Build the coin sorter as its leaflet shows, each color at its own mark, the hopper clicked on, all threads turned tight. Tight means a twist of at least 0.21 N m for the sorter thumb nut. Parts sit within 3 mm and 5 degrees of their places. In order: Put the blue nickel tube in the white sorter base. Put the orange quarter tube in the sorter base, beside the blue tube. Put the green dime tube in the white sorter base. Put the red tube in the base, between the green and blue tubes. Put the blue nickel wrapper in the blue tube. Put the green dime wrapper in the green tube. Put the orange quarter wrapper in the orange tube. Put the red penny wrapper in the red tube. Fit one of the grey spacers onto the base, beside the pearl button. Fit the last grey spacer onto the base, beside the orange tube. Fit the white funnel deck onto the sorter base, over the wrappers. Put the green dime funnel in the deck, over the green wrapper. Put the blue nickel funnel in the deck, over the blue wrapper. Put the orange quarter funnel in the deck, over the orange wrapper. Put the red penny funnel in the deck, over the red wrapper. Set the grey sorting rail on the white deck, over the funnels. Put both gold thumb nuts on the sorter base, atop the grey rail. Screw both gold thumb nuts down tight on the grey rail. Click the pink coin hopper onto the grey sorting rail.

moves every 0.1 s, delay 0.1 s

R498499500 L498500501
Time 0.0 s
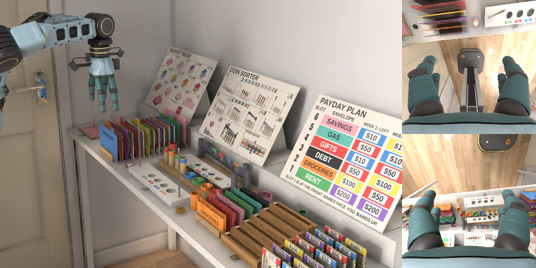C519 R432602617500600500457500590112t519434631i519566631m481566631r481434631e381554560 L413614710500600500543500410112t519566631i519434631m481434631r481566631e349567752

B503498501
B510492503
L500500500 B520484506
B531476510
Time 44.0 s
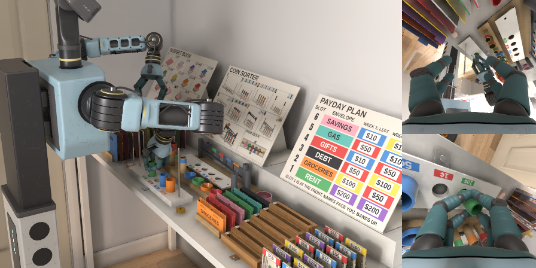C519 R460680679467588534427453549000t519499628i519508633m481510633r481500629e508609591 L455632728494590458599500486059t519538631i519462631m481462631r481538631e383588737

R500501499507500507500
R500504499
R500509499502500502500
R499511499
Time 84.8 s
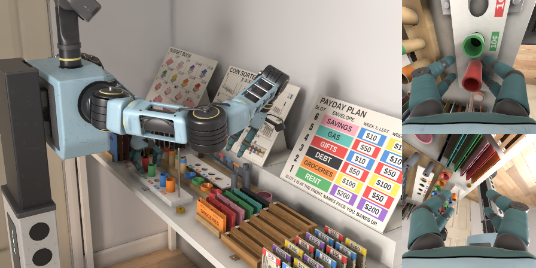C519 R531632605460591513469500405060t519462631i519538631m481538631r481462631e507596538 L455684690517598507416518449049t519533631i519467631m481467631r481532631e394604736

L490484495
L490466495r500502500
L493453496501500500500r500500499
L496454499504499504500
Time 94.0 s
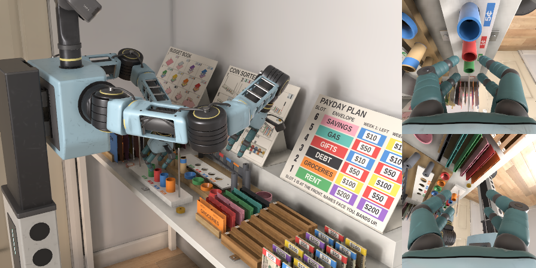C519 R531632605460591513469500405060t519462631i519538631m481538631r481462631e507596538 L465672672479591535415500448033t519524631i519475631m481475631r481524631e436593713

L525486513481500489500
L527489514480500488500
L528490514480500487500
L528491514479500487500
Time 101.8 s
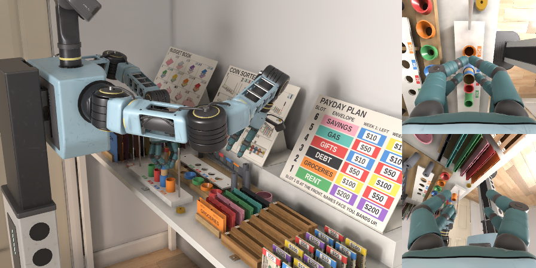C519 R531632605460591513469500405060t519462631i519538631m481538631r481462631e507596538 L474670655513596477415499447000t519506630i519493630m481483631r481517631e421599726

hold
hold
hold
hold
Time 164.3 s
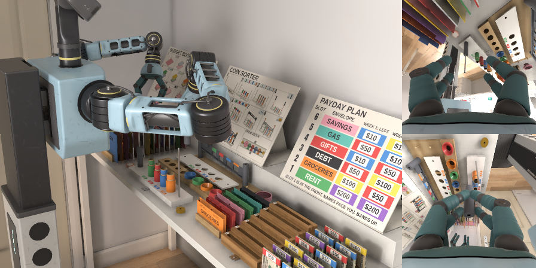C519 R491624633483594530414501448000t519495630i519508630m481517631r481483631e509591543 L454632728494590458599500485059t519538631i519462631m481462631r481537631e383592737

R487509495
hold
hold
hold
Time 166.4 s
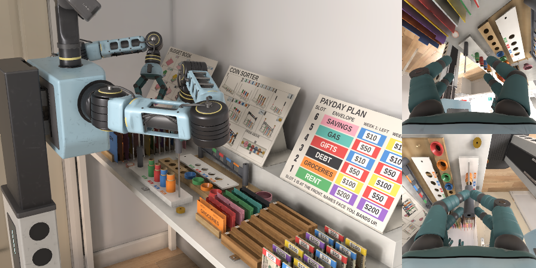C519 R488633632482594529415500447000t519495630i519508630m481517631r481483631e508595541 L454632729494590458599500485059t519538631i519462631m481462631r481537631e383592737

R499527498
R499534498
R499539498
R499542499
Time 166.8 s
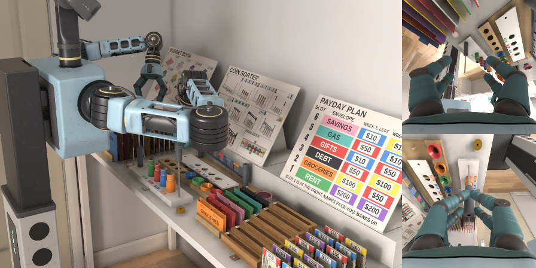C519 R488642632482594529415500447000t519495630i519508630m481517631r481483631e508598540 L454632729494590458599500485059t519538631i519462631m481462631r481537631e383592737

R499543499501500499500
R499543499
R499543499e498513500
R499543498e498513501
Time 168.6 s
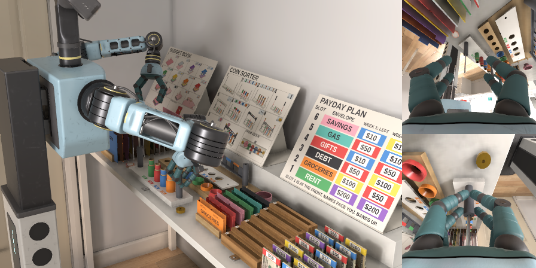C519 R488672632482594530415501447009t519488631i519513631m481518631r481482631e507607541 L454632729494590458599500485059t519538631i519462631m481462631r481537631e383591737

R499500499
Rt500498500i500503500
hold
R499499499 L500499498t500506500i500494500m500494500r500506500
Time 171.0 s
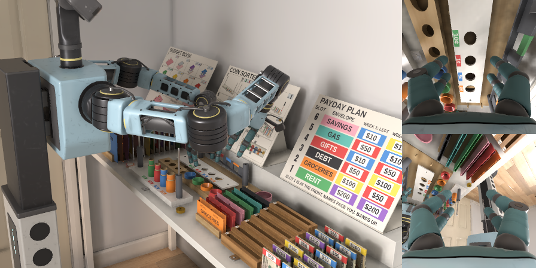C519 R531632605459590514468500405059t519462631i519538631m481538631r481462631e507595537 L507681691499600499586501552072t519544631i519456631m481456631r481544631e436604712

R498499501
hold
hold
hold
hold
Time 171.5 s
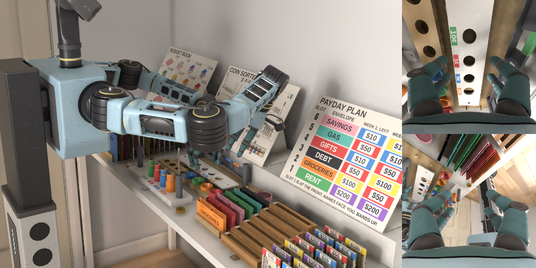C519 R531631605460590514468500405059t519462631i519538631m481538631r481462631e507595537 L507682691500600500585500552072t519544631i519456631m481456631r481544631e436604711

hold
R498499501
R498499502 L498499501
hold
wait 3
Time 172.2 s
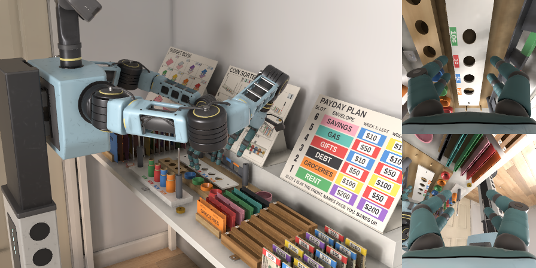C519 R531631605460590514468500405059t519462631i519538631m481538631r481462631e507595538 L507682691500600500585500552072t519544631i519456631m481456631r481544631e436604711

L498507501
L498514501
L498517501
L498516501t500495500i500505500m500505500r500494500
L498511501
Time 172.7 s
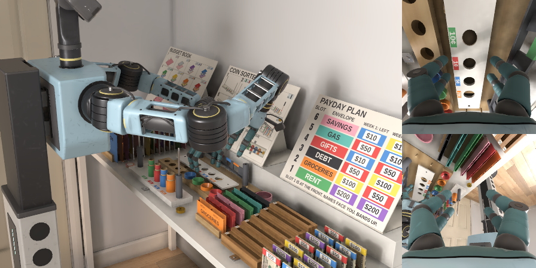C519 R531631605460590514468500405059t519462631i519538631m481538631r481462631e507595538 L507685691500600500585500552072t519544631i519456631m481456631r481544631e437607710

L498507501t500495500i500505500m500505500
Lt500501500i500500499m500501500r500500501
Lt500492499i500513499m500513499r500487499
Lt500483498i500526496m500526496r500473496
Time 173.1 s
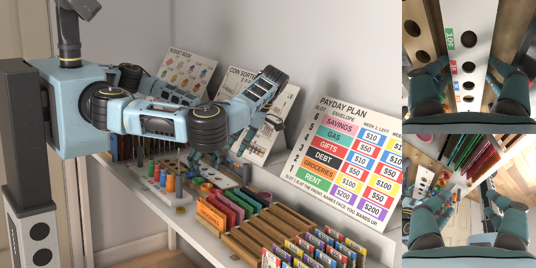C519 R530631605460590514468500405059t519462631i519538631m481538631r481462631e507595538 L507688691500600500585500552066t519541631i519459631m481459631r481541631e437607710

Lt500476496i500536492m500536492r500464491
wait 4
L499495500
L499490500
L499489500
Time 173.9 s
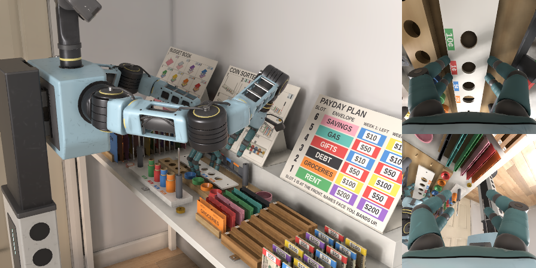C519 R531631605460590514468500405059t519462631i519538631m481538631r481462631e507595538 L507687691500600500585500552062t519538631i519461631m481461631r481539631e437607710

L498491500
hold
hold
hold
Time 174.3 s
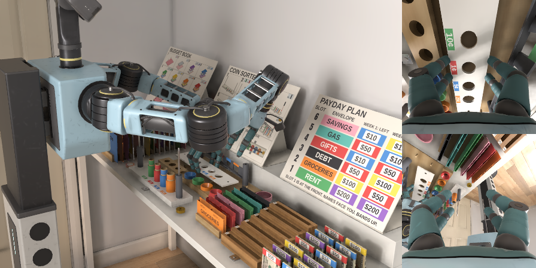C519 R531631605460590514468500405059t519462631i519538631m481538631r481462631e507595538 L507685691500600500585500552062t519538631i519461631m481461631r481539631e436606711

hold
L494488498
L489476495
L479462490
L470454485
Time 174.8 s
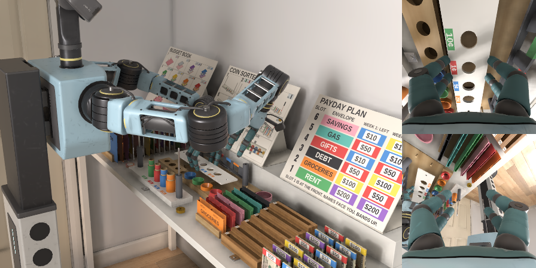C519 R531631605459590514468500405059t519462631i519538631m481538631r481462631e507595538 L505680690500600500585500552062t519538631i519461631m481461631r481539631e434603714

L463449481
L460447479
L458446479
L458446478
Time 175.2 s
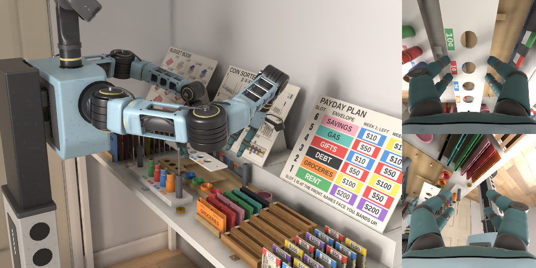C519 R531631605459590514468500405059t519462631i519538631m481538631r481462631e507595538 L494665684501600500585499552062t519538631i519461631m481461631r481539631e428594721

L458446478
L458446478
L456447478
L454450477
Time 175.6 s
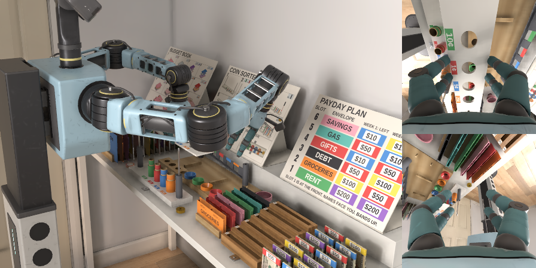C519 R531631605459590514468500405059t519462631i519538631m481538631r481462631e507595538 L482648677501600500585499552062t519538631i519461631m481461631r481539631e422587725

L451459475500500501500
L451471474
L462490481
L476506488
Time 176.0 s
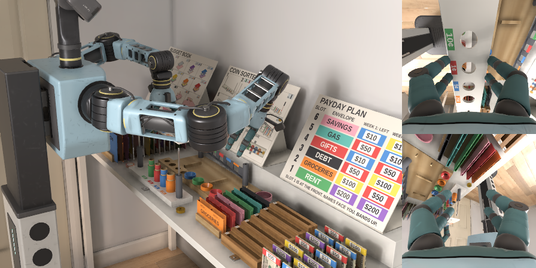C519 R530631605459590514468500405059t519462631i519538631m481538631r481462631e507595538 L468638670501600500585499552062t519538631i519461631m481461631r481539631e417582727

L489511495
hold
hold
hold
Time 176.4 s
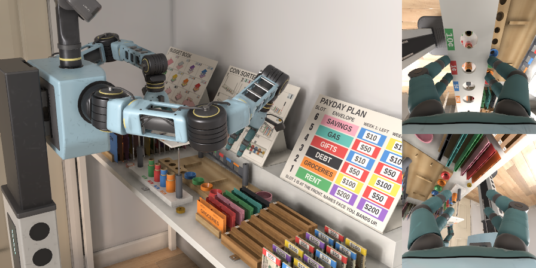C519 R531631605459590514468500405059t519462631i519538631m481538631r481462631e507595538 L466641668500600500585500552062t519538631i519461631m481461631r481539631e417583727

L498500500
hold
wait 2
L499502500
L499505500
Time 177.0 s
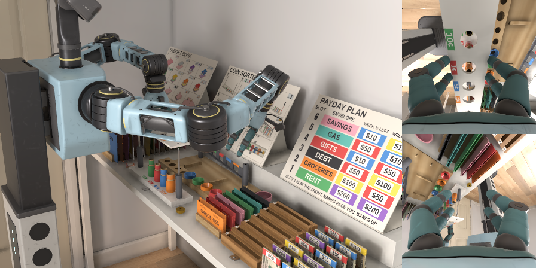C519 R531631605460590514468500405059t519462631i519538631m481538631r481462631e507595538 L466641668500600500585500552062t519538631i519461631m481461631r481539631e417583727

L499507500
L499508500e501499499
L499507500e501499499
L499507500e501499499
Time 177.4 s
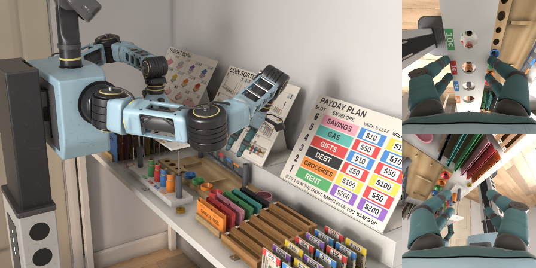C519 R531631605460590514468500405059t519462631i519538631m481538631r481462631e507595538 L466644668500600500585500552062t519538631i519461631m481461631r481539631e417583727

Le501502500
hold
hold
hold
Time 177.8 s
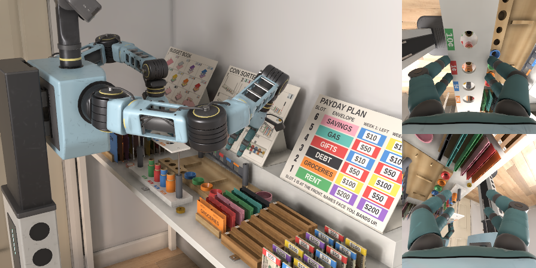C519 R531631605460590514468500405059t519462631i519538631m481538631r481462631e507595538 L466645668500600500585500552062t519538631i519461631m481461631r481539631e418584727

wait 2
L498501500
L498504501
L498507501
hold
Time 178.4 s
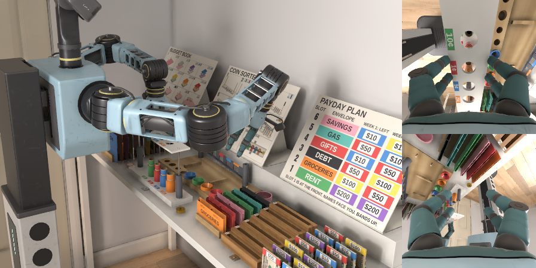C519 R531631605460590514468500405059t519462631i519538631m481538631r481462631e507595538 L466646668500600500585500552062t519538631i519461631m481461631r481539631e417584727

L499504500
hold
hold
hold
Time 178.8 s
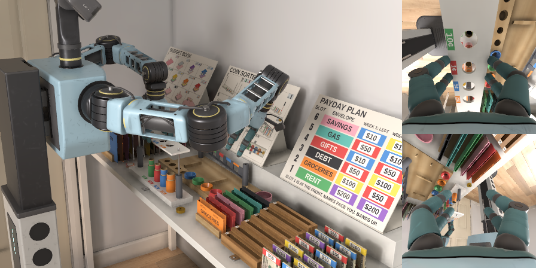C519 R531631605460590514468500405059t519462631i519538631m481538631r481462631e507595538 L466647668500600500585500552062t519538631i519461631m481461631r481539631e418585727

hold
L498508500
L498517500
L498527500
L499533500
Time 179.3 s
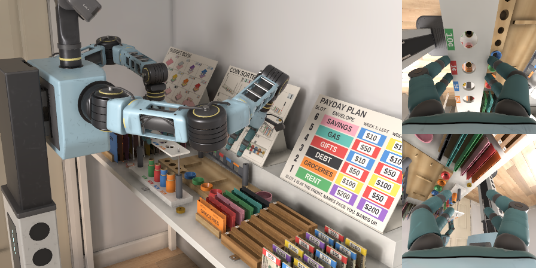C519 R531631605460590514468500405059t519462631i519538631m481538631r481462631e507595538 L466650668500600500585500552062t519538631i519461631m481461631r481539631e418587727

L499537501
L499537500
L498533500
L498525500
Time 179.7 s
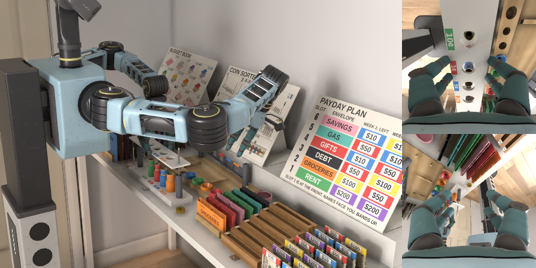C519 R531631605460590514468500405059t519462631i519538631m481538631r481462631e507595538 L466662668500600500585500552062t519538631i519461631m481461631r481539631e419592727

L498516500
hold
hold
hold
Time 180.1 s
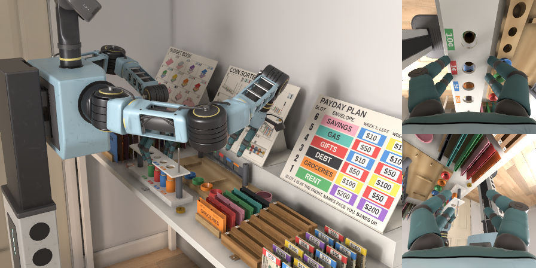C519 R531631605460590514468500405059t519462631i519538631m481538631r481462631e507595538 L466667668500600500585500552062t519538631i519461631m481461631r481539631e420594727

hold
Lt500483498i500527495m500526495r500473494
Lt500494499i500509499m500509499r500491499
Lt500501500i500499500m500499500r500501500
Lt500503500i500497500m500497500r500503500
Lt500505500i500496500m500496500r500505500
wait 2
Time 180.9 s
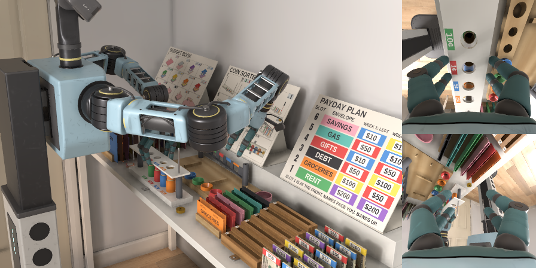C519 R531631605460590514468500405059t519462631i519538631m481538631r481462631e507595538 L466667668500600500585500552070t519543631i519457631m481457631r481543631e420594727

Lr500501500
hold
L499494500
L501488500t500493500i500507500m500506500r500494500
L513480498t500487500i500513500m500512500r500488500
L528476496t500487500i500513500m500512500r500488500
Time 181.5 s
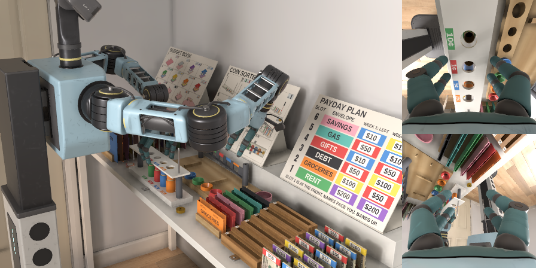C519 R531631605460590514468500405059t519462631i519538631m481538631r481462631e507595538 L466665668500600500585500552066t519541631i519459631m481458631r481542631e420593727

L547478493t500489500i500512500m500512500r500488500
L561486491t500497500i500505500m500505500r500495500
L567501490t500490498i500515497m500516497r500484497
L566516490t500497500i500505499m500505499r500495499
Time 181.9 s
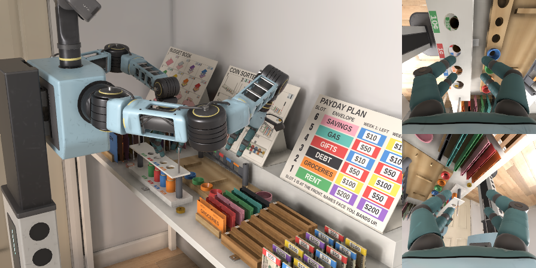C519 R531631605460590514468500405059t519462631i519538631m481538631r481462631e507595538 L480659667500600500585500552042t519529631i519471631m481470631r481530631e430592719

L556535492t500489498i500516496m500516496r500484496
L543549494t500503501i500496501m500496501r500504501
L528551497i500494502
L516544498
